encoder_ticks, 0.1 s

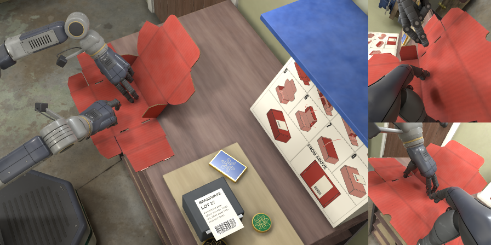R joints 17 -10 -22 114 23 -61 -20, 412 -64 811, 12 27 -96, 90 39 22, 96, tips 15 -12 123, 23 106 124, 6 106 125, -10 40 66, -21 39 60. L joints 1 21 -12 82 34 -73 -73, 520 53 774, 28 4 -96, -22 97 -2, 96, tips 15 11 122, 24 -107 124, 6 -107 125, -10 -40 66, -21 -39 59. Torso joints 557. Base. Camera 320 -788 1878, 24 48 -84, 90 -44 0
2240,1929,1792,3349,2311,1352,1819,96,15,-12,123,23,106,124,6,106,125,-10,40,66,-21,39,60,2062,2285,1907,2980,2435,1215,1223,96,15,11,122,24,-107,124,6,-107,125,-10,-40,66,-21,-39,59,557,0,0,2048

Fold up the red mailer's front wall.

2216,1790,1900,3365,2499,1430,1453,96,15,-12,123,23,106,124,7,106,125,-10,41,66,-20,39,60,2059,2283,1903,2963,2421,1220,1226,88,18,7,123,25,-98,127,7,-106,125,-10,-41,66,-21,-39,59,556,0,0,2048
